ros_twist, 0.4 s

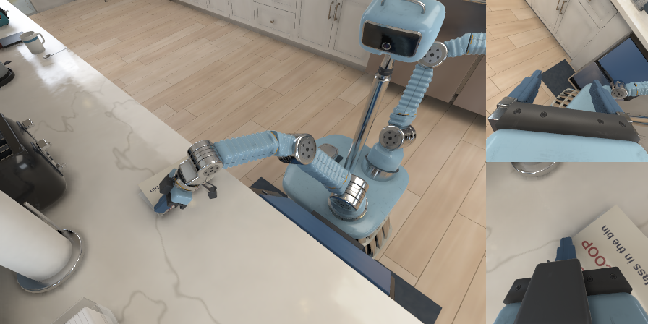R -251 -762 942, -37 -61 -71, -86 51 0, 0. L 381 294 964, 35 -73 -59, -74 -60 30, 94. Camera 224 -837 1591, -49 41 -76, 71 70 -8

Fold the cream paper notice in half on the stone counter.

right_twist: {linear: {x: 0.001, y: 0.000, z: -0.031}, angular: {x: 0.00, y: 0.00, z: 0.00}}
right_gripper: {position: 0.000}
left_twist: {linear: {x: 0.000, y: 0.000, z: 0.000}, angular: {x: 0.00, y: 0.00, z: 0.00}}
left_gripper: {position: 0.094}
